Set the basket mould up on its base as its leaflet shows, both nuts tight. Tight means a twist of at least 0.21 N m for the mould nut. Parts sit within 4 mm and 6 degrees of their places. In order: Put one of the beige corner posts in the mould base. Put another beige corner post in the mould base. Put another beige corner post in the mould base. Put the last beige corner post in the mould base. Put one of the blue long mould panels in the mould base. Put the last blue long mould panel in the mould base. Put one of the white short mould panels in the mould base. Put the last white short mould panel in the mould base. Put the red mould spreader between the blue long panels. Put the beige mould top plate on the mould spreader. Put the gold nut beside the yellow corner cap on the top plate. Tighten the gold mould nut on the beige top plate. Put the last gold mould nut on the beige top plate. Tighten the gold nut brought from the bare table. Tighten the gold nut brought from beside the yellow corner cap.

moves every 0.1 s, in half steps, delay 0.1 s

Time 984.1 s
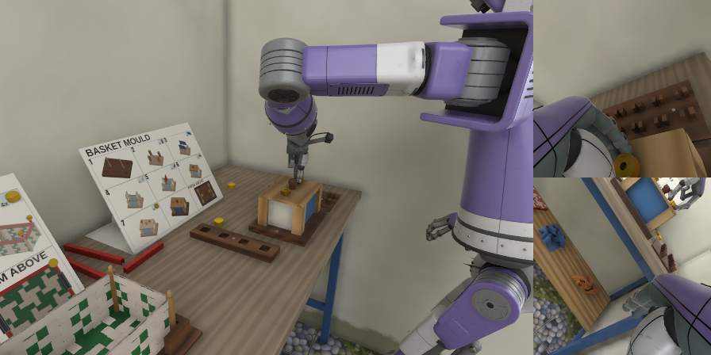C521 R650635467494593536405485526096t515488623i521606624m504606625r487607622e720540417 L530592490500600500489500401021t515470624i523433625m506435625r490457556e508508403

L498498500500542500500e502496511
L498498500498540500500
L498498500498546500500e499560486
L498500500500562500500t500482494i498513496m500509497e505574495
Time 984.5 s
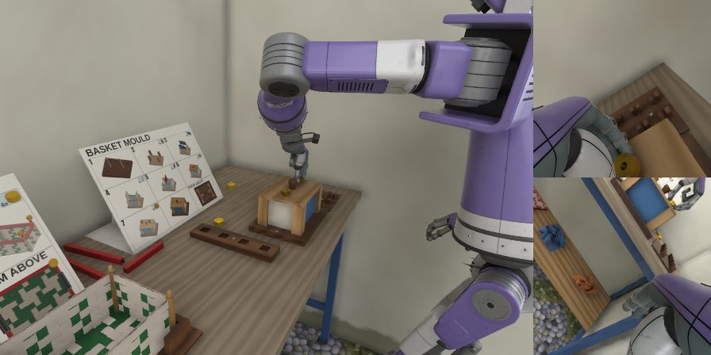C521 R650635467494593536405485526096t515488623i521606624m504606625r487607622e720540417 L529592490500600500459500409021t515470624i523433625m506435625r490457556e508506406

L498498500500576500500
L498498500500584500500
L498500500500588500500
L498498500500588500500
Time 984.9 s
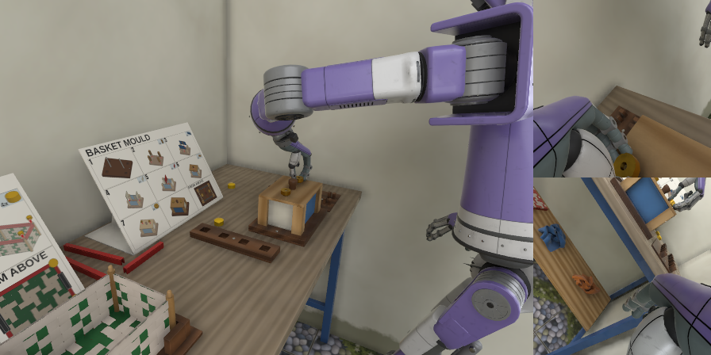C521 R650635467494593536405485526096t515488623i521606624m504606625r487607622e720540417 L529592490500600500414500448021t515470624i523433625m506435625r490457556e511520412

L498498500498588500500e533510585
L500498502498588502500
L500498502500588502500
L500500500500586502500
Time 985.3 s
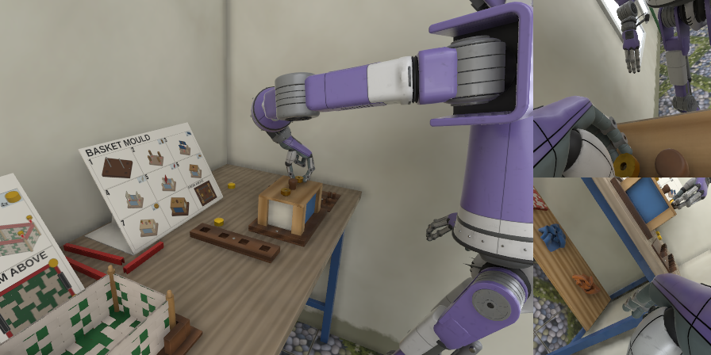C521 R650635467494593536405485526096t515488623i521606624m504606625r487607622e720540417 L529592491500600500400500508021t514470624i523433625m506434625r490457556e519522429

L500500500500580500500e553492577
L498500500500568502500
L498502500500552502500
L498502500498528502500
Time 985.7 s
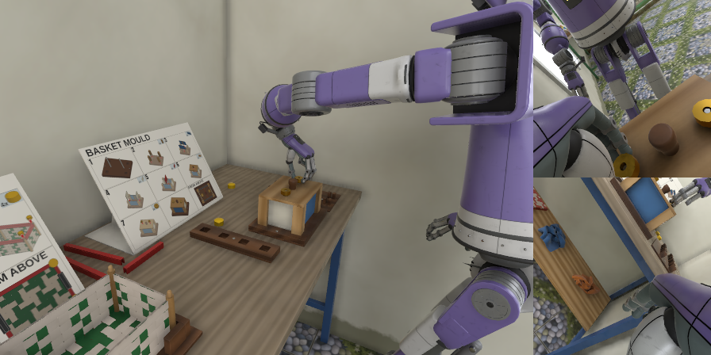C521 R651635467494593536405485526096t515488623i521606624m504606625r487607622e720540417 L530592491500600500416500554021t514470624i523434625m506435625r490457556e528522441

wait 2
Lt503483495i499512496
L498500500t501492498i499506499m500504499
L498498500t500501500i500499500m500500501
L498494500m500499500
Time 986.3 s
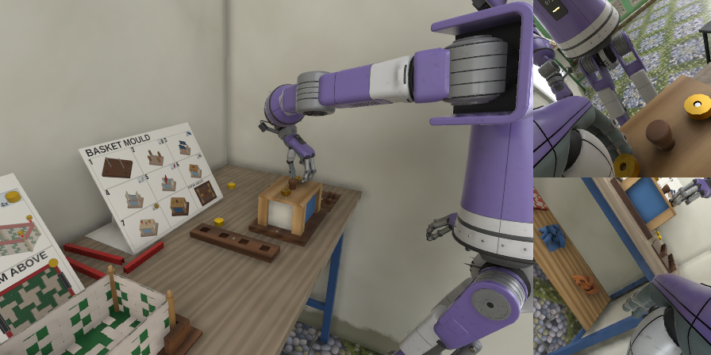C521 R650635467494593536405485526096t515488623i521606624m504606625r487607622e720540417 L530592491500600499418501558022t514470624i523433625m506434625r490457556e529522443

L498488500502496500500t500501500i500498500m500498500
L498484500502482500500t500502500i500498500m500498499
L500482498502462500500t500503500i500497500m500498499
L500488498500430500500t501506500i500496500m500497499r500502504e448488439
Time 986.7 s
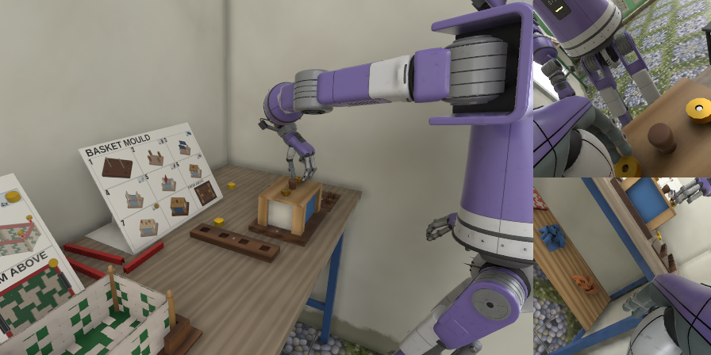C521 R650635467494593536405484526096t515488623i521606624m504606625r487607622e720540417 L529590491499600500416500554026t513472624i523431626m506431626r490457556e527521441

L500494498500406500500i500498500m500498500r500503506e438488415
L501498496500392498500i500501500r500503507
L502496498502390498500t501501500i500501500r500501506e445488390
L502498498502386498500
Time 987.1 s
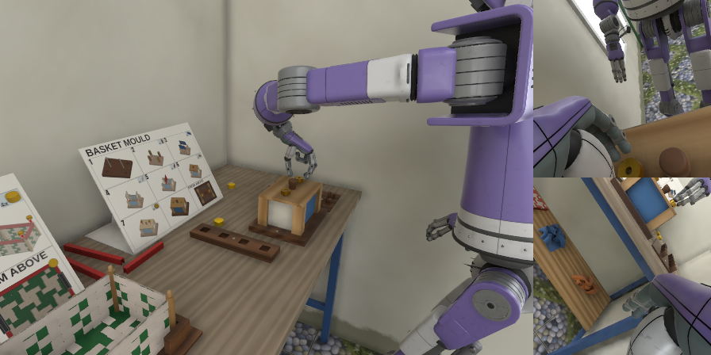C521 R650635467494593536405484526096t515488623i521606624m504606625r487607622e720540417 L529589490499600499401499488034t514478624i523429626m506429625r490460563e514518420

L504498501502388500500
L502498500502404500500r500500501e479468429
L502500500502416498500e486452457
L502500500502426498500
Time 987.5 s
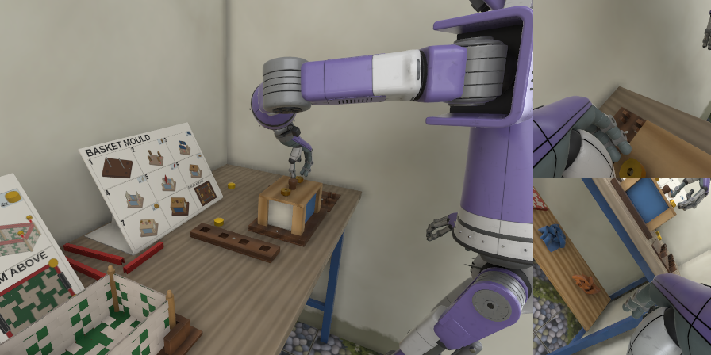C521 R650635467494593536405484526096t515488623i521606624m504606625r487607622e720540417 L529588490499600499435499424034t515478624i523429626m506429625r490460566e508511406

L502502498502434500500
L502498500502442500500e500460498
L502500500500448498500
L502500500500450498500
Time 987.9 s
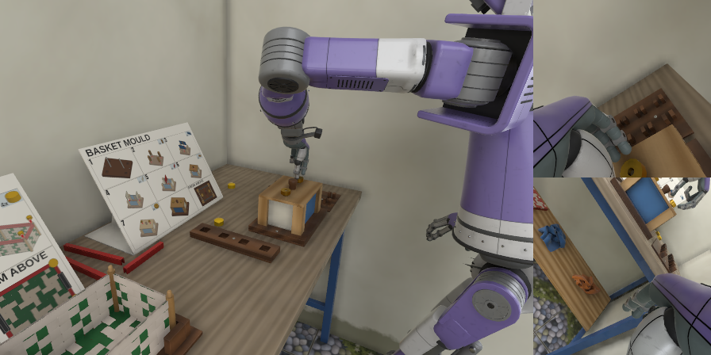C521 R650635467494593536405484526096t515488623i521606624m504606625r487607622e720540417 L530588490499600500474500404034t515478624i523429626m506429625r490460566e508503404

L500502500500440500500
L498500502500424500500
L498498502502410500500
L498498502502400502500e509542530
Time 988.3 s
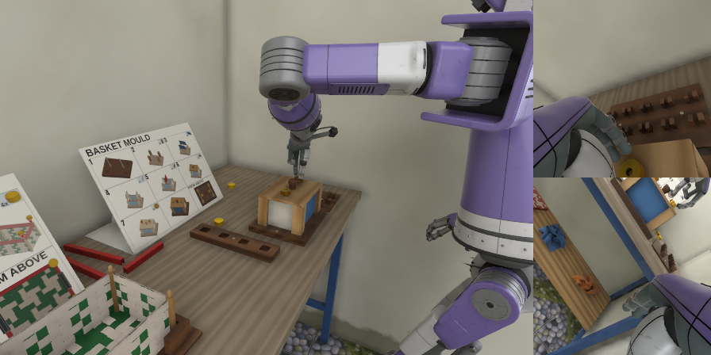C521 R650635467494593536405485526096t515488623i521606624m504606625r487607622e720540417 L530589490501600499519499402034t515478624i523429626m506429625r490460566e508512402

L499498504502392502500
L499498504500390502500e522532577
L500502500500390500500
L500510500500386500500e540538589
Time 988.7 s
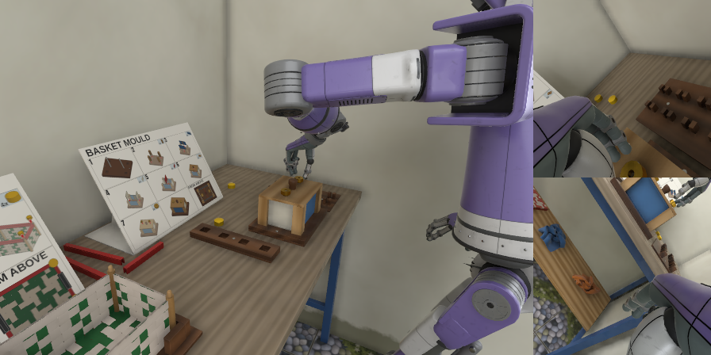C521 R650635467495593536405485526096t515488623i521606624m504606625r487607622e720540417 L530588490500600500580500441034t515478624i523429626m506429625r490460566e512519415

L500518500498392502500e545540584
L502520500498416502500e541534565
L502520498498444502500e529528540
L500512498498472500500
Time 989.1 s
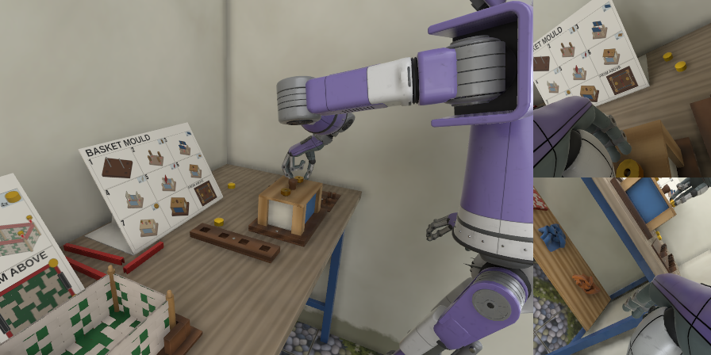C521 R650635467494593536405485526096t515488623i521606624m504606625r487607622e720540417 L530592490500600500600500504034t515478624i523429626m506429625r490460566e519526428

hold
L500500500500500500500
hold
Lt500497500i500504500m500503500
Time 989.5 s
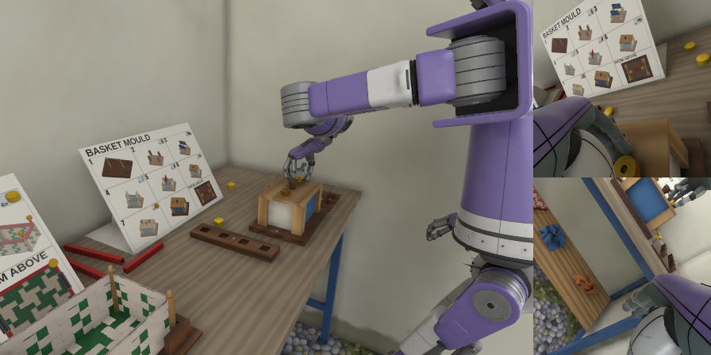C521 R650635467494593536405485526096t515488623i521606624m504606625r487607622e720540417 L530593490500600500599500511034t515478624i523429626m506429625r490460566e520527429

Lt500495500i500506500m500505500
Lt500495500m500505500
Lt500496500i500506500m500505500
Lt500501500i500506500m500505500
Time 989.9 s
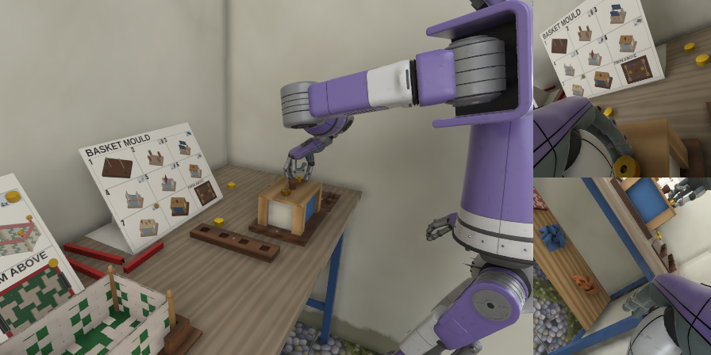C521 R650635467494593536405485526096t515488623i521606624m504606625r487607622e720540417 L530593490500600500599500511025t515474625i523434626m506434625r490460566e520527429

Li500501500m500505500
Lt501494499i500503499m500502499
L502502500t501485497i499506498m500503498r500499498
Lt502479495i499509497m500506497r500500497
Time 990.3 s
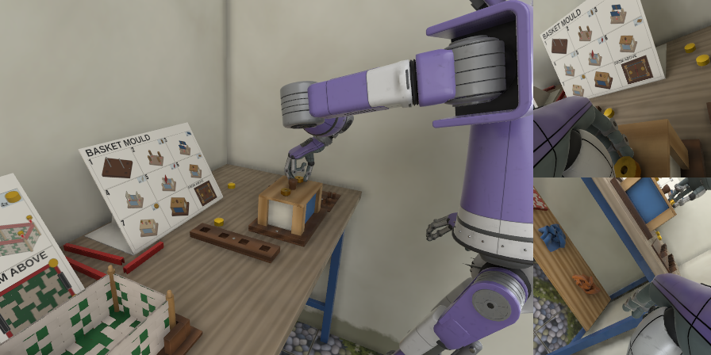C521 R650635467494593536405485526096t515488623i521606624m504606625r487607622e720540417 L530593490500600500599500511023t515474625i524436626m506436625r490460565e520527429

Lt501484496i499508498m500505498r500500497
L500500500500502500500i499509498m500507498r500500497
L500500500500512500500i499510497r500500497
L500500502500526500500t502484496m499507497r500500497
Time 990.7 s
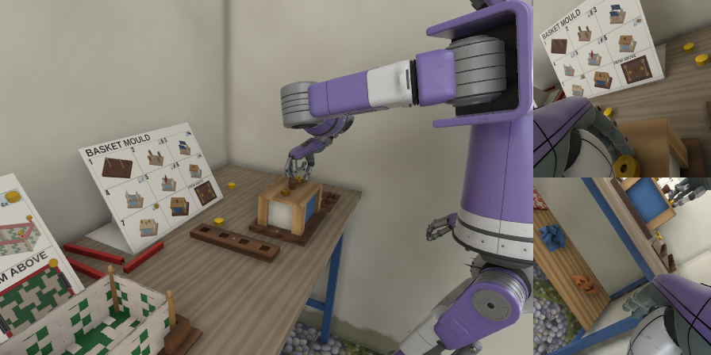C521 R650635467494593536405485526096t515488623i521606624m504606625r487607622e720540417 L530593490500600500600500508021t515473624i524436626m507437625r490460561e520527428

L500500502500546500500
L500500500500562500500r500499497e473476460
L500498500500574500500
L500498502500582500500t502483495i498510497r500499498
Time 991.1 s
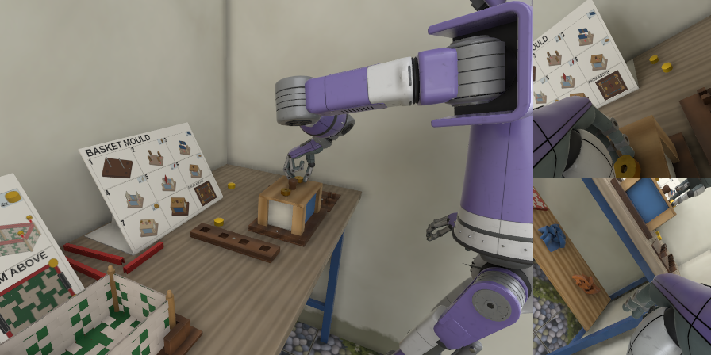C521 R650635467494593536405484526096t515488623i521606624m504606625r487607622e720540417 L530593490500600500595500469021t515473625i524436626m505437625r490459558e515523421

L500498500500586500500r500499498e469470435
L500498500500586498500t502482495
L500498500500588498500i498511497r500499499
L500498500500586498500t502480494i498512496m500507497e483468450
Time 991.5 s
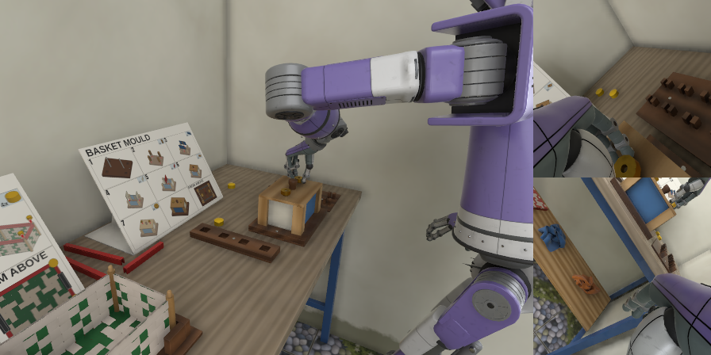C521 R650635467494593536405484526096t515488623i521606624m504606625r487607622e720540417 L530592490500600499565500424021t515472624i524436626m505437625r490458556e511518412

L500498500500584500500t502479493i498513496m500508497r500499500
L502498500500584500500
L502500500500576498500e498450500
L502500498500568498500t502480494
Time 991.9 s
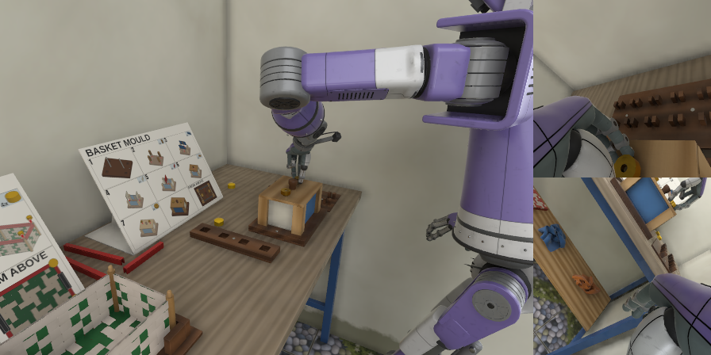C521 R650635467494593536405485526096t515488623i521606624m504606625r487607622e720540417 L530593490500600500505500400020t515472624i524436626m505437625r490457556e508509404

L502498498500558498500
L500498500500548500500e506456532
L500498500500540500500e500500508
L502498500500538500500
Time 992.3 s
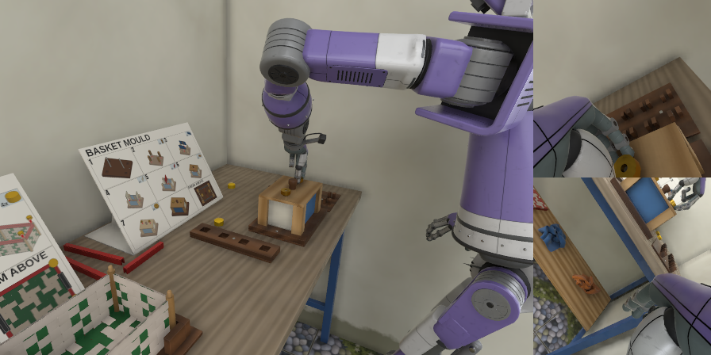C521 R651635467494593536405485526096t515488623i521606624m504606625r487607622e720540417 L530592490500600500470500405020t515472624i524436626m505437625r490457556e509501409

L502498500500540500500e496558479
L500500500498552500500
L500498498498572500500
L500498498500584500500
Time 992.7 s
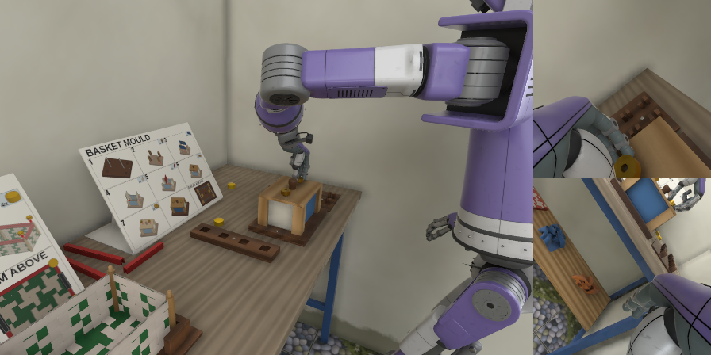C521 R650635467494593536405485526096t515488623i521606624m504606625r487607622e720540417 L530592491500600499437499422020t515472624i524436626m505437625r490457556e509513407

L500500498502588500500
L500498498500586500500
L500498498500586500500
L500500498500588500500e536508582
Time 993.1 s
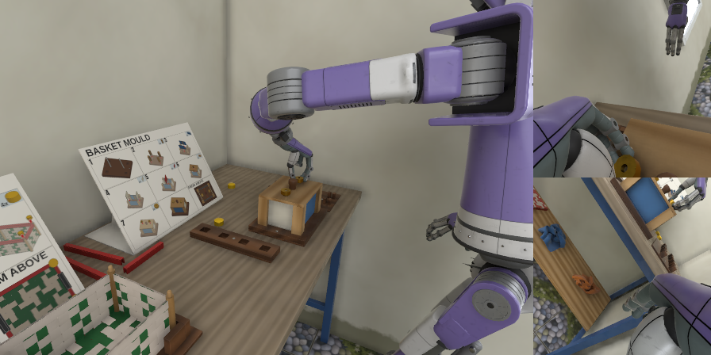C521 R650635467494593536405485526096t515488623i521606624m504606625r487607622e720540417 L530592491500600500406500465020t515472624i524436626m505437625r490457556e512519415

L500498498500586502500
L500500498498588502500
L500500498498584502500
L500500498500574502500e547496566
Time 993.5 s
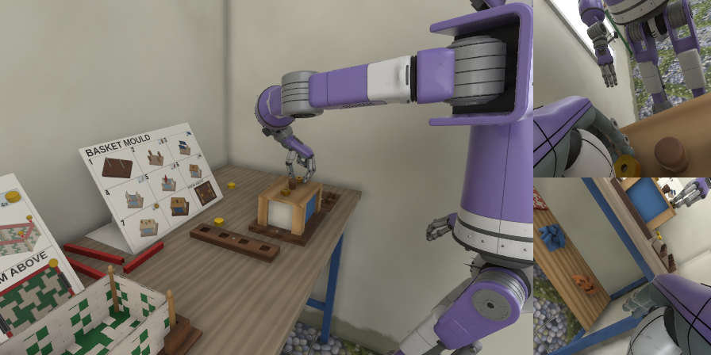C521 R650635467495593536405485526096t515488623i521606624m504606625r487607622e720540417 L530593491500600500405500531020t515472624i524436626m505437625r490457556e523522435

L498502498500558502500
L498502500500534500500
hold
hold
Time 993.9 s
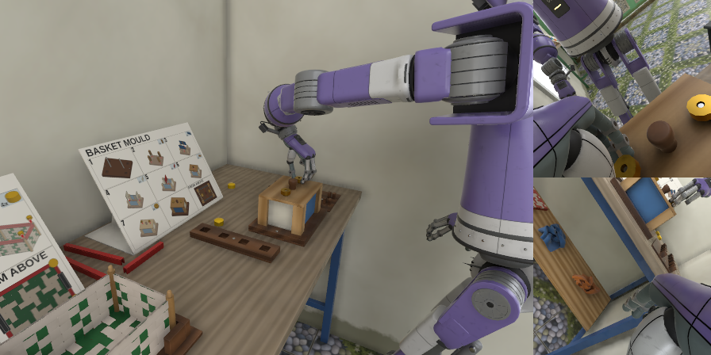C521 R651635467494593536405485526096t515488623i521606624m504606625r487607622e720540417 L530593491501600500417500556020t515472624i524436626m505437625r490457556e528521442

L498500500500500502500t501483495i498512496m501506498
L498498500t501493498i499505498m500503499
L498492500t500501500i500499500m499500500
L498486500500498500500m499499500
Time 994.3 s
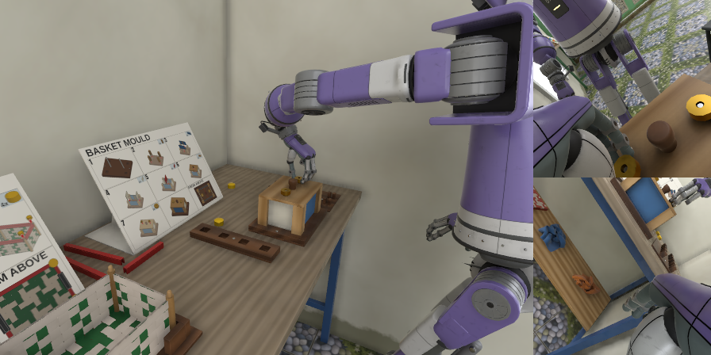C521 R650635467494593536405485526096t515488623i521606624m504606625r487607622e720540417 L530592490500600500417500556022t514473624i524435626m505436625r490457556e528521442

L498482500500482500500t500501500i500498500m500499500e481484484
L500484500500462500500t501502500i500498500m500498499e469484470
L500488498500432500500t500505500i500495500m500496500e452488442
L500492500500406500500i500495500m501494500r500502504e442490416
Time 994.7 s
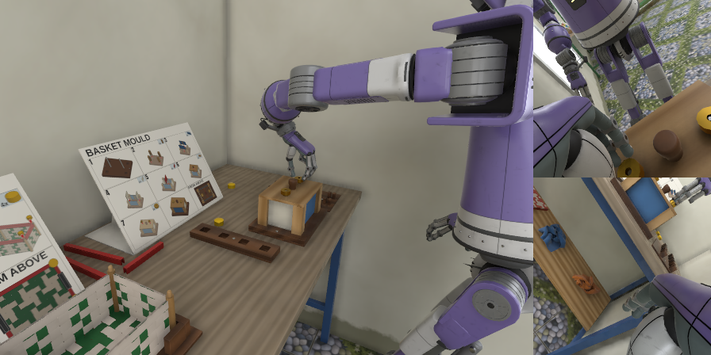C521 R650635467494593536405485526096t515488623i521606624m504606625r487607622e720540417 L530589491499600500406499533028t515475624i524432626m505434625r490457556e522518435

L498496500500392498500t500502500r500503506e441492400
L500498500502388498500i499499499r500503507
L500498498502388500500r500501506e456482396
L502500498502390500500
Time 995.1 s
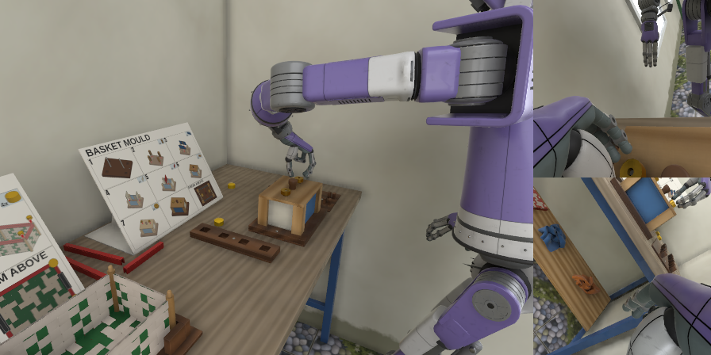C521 R650635467494593536405485526096t515488623i521606624m504606625r487607622e720540417 L530589490499600499409499458033t515478624i524429625m506429625r490460563e511516415

L502500500502402498500e478464433
L502502500502416498500r500500501
L500500502502426500500
L500500500502438500500
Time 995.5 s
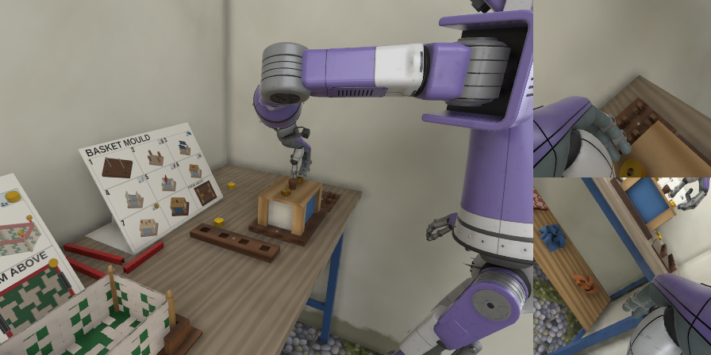C521 R650635467494593536405485526096t515488623i521606624m504606625r487607622e720540417 L530589490499600500446499416033t515477624i523429625m506429625r490460565e508510406

L502498500500448498500
L502498498500456498500
L502500500500458498500
L502502500500454500500
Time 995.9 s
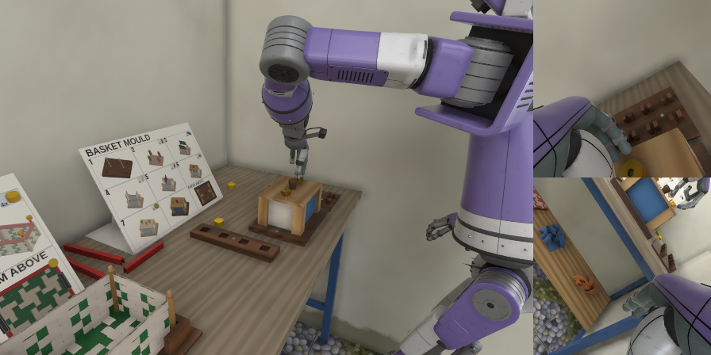C521 R650635467494593536405485526096t515488623i521606624m504606625r487607622e720540417 L530589490500600500482500402033t515477624i523429625m506429625r490460566e509500407

L500502500500438500500
L496498501500420500500
L496498501502404500500e504550511
L497498504502396502500
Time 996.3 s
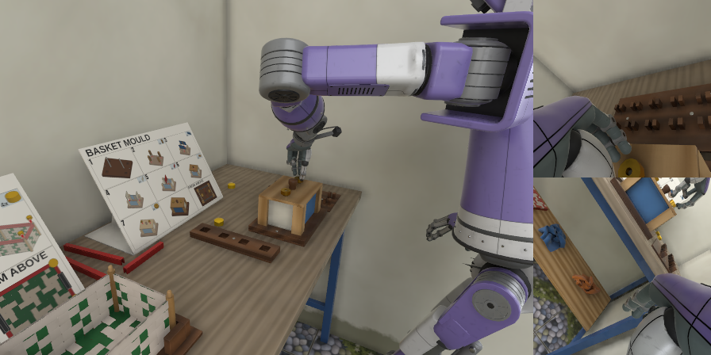C521 R650635467494593536405485526096t515488623i521606624m504606625r487607622e720540417 L530589490501600499534499406033t515477624i523429625m506429625r490460566e508510404

L501498504502392502500e520534567
L502500502500388502500
L500504500500386502500e536534588
L500516498498388500500
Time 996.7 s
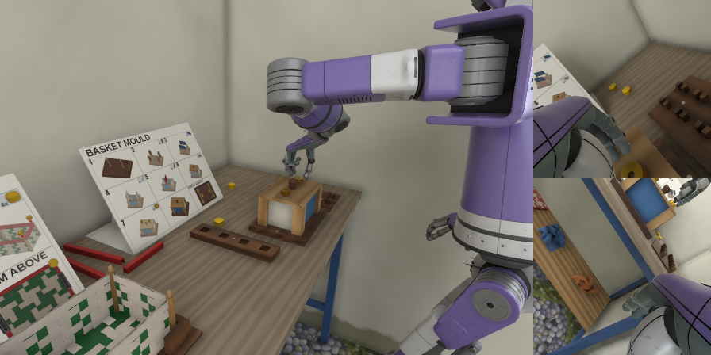C521 R650635467495593536405485526096t515488623i521606624m504606625r487607622e720540417 L530589491500600501590500457033t515477624i523429625m506429625r490460566e513518419

L502520500498402500500
L502522498498428500500e535532553
L502516498498458502500
L500510498500480502500
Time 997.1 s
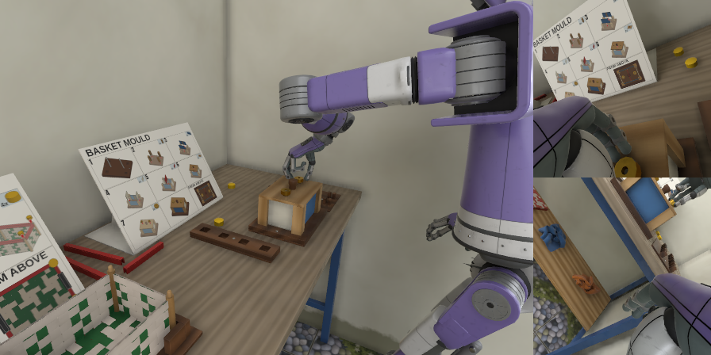C521 R650635467495593536405485526096t515488623i521606624m504606625r487607622e720540417 L530592490500600500600500509033t515477624i523429625m506429625r490460566e520524429

hold
hold
hold
Lt500495500i500504500m500505500
hold
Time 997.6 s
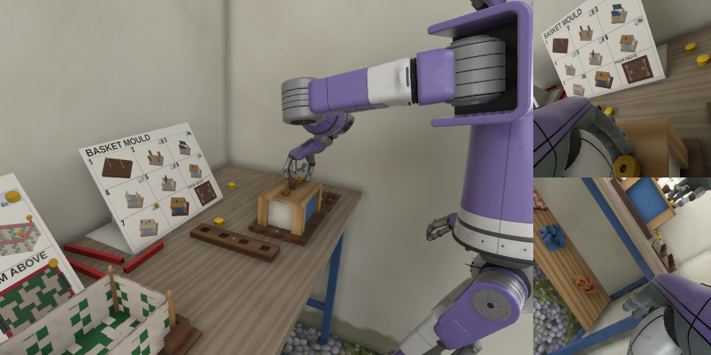C521 R650635467494593536405485526096t515488623i521606624m504606625r487607622e720540417 L530593490500600500599500512032t515477624i523430625m506430625r490460566e520525430

Lt500495500i500504500m500505500
Lt501500500i500504500m500505500
Lt500501500i500504500m500505500
Li500504500m500500499
Lt500494499i500501500m500502499
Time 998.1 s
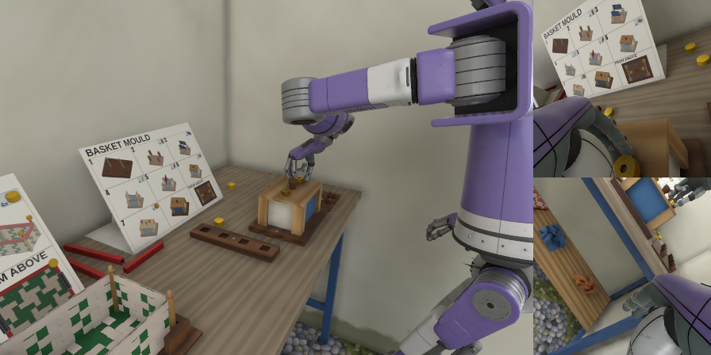C521 R650635467494593536405485526096t515488623i521606624m504606625r487607622e720540417 L530593490500600500599500512025t515475625i524435625m506436625r490460566e520525430

Lt501485497i499503499m500505498r500499498
Lt502480494i499506498m500508497r500500497
Lt501485496i499505498m500507498r500500497
L500500502500506500500i499507498m500508497r500500497
L500498502500518500500r500500497
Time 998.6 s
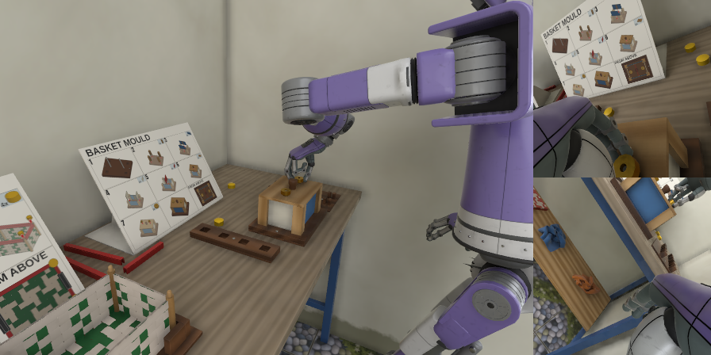C521 R650635467494593536405485526096t515488623i521606624m504606625r487607622e720540417 L530593490500600500599500511022t515472624i523435625m506436625r490460563e520525430

L500498502500536500500
L500498502500552500500t502485496r500499497
L500498502500568500500e472474456
L500498502500580500500r500499497
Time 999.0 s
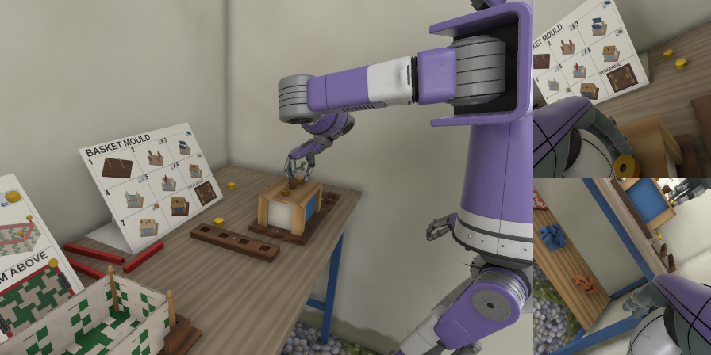C521 R650635467494593536405485526096t515488623i521606624m504606625r487607622e720540417 L530593490499600500599500483022t515472624i523435625m506436625r490459559e516522424

L500498500500584498500t502484495i499508498
L500498500500586498500e471470436
L500498500500584500500t501482495m499509497r500499499
L500496502500586500500t500486496i500507498m500507497
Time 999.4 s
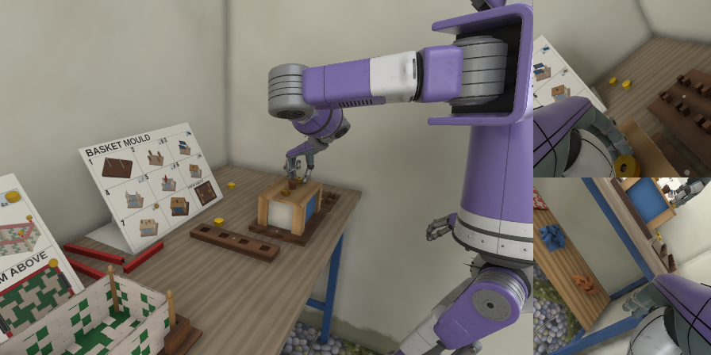C521 R650635467494593536405485526096t515488623i521606624m504606625r487607622e720540417 L530593490500600500572500430021t516472624i523435625m506436625r490458557e510516411

L502496500500584498500t500484495i499508498m500508497r500499499e486466455
L502498500500586498500t501481495i499509498r500499499
L502498500500582498500t501480494i499510497m499510496
L504498499500574498500i499510497e499440514
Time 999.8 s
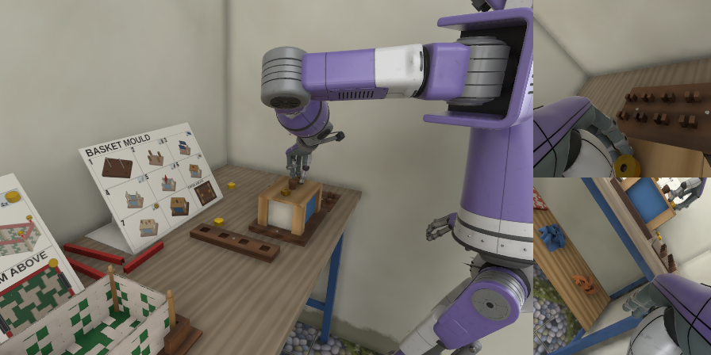C521 R650635467494593536405485526096t515488623i521606624m504606625r487607622e720540417 L530593490499600500520500402021t515472624i524435625m506436625r490457556e508509405

L504500499500568498500
L504498499500550498500t501483495i498509497m500509497e518422556
L498496500500532500500t502482494m501510496e517448542
L500498502500524502500t502481494i498510497
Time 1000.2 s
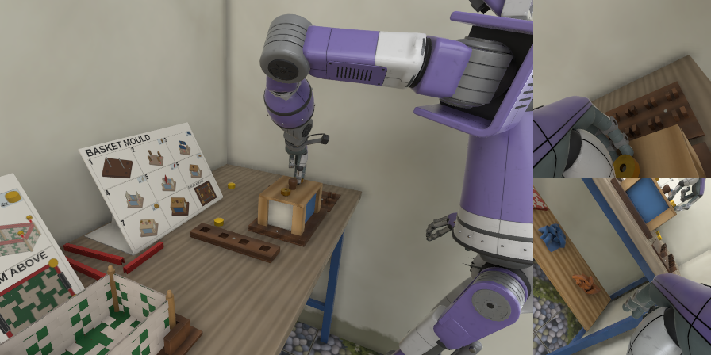C521 R650635467494593536405485526096t515488623i521606624m504606625r487607622e720540417 L530593490500600500478500402021t515471624i524435625m505436625r490457555e511495413

L502498502500524502500t501486496i499508498m500507497
L502498500500524500500
L502498498500524498500i499507498
L500498498500524500500
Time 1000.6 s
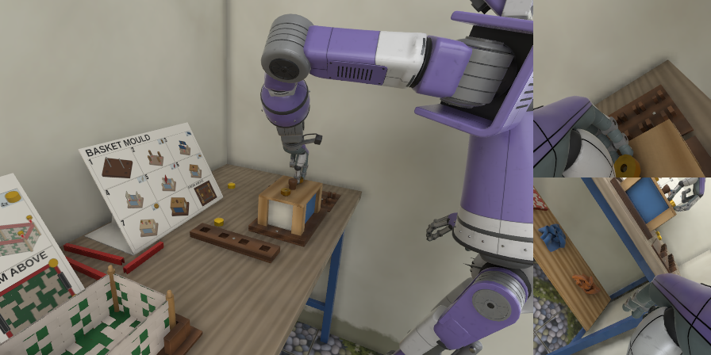C521 R650635467494593536405485526096t515488623i521606624m504606625r487607622e720540417 L530593490500600500465500406021t516472624i524435625m506437625r490457555e509500411

L500498500500534500500
L500498500500554500500
L500498500500574500500e508552520
L500498500500582500500t500484495i499509497
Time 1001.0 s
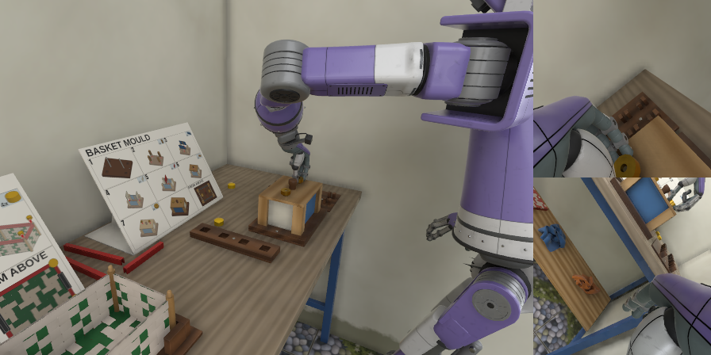C521 R650635467494593536405485526096t515488623i521606624m504606625r487607622e720540417 L530593490500600500437500422021t516472624i524434625m506436625r490457555e509513409

L502498500500586500500t500482495i499510497m500509497
L500498498500588500500t500480494i498511497m500510496e528522570
L500498498500586500500
L500498500500588502500t501482494i498510497m500509496
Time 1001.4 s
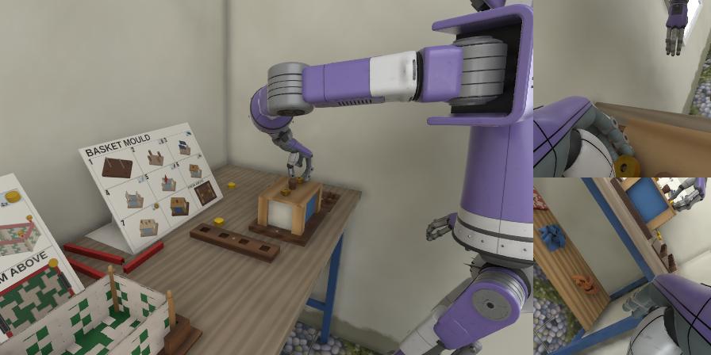C521 R650635467494593536405485526096t515488623i521606624m504606625r487607622e720540417 L530593490501600500404501472021t515471624i524435625m506436625r490457555e515518422

L500498500500586502500t500487496i499508497m500507497
L500500498500586502500t500486496e550502581
L500500498498580502500t500484495i499509497m500508497
L498500500498566502500t501481494i499510497
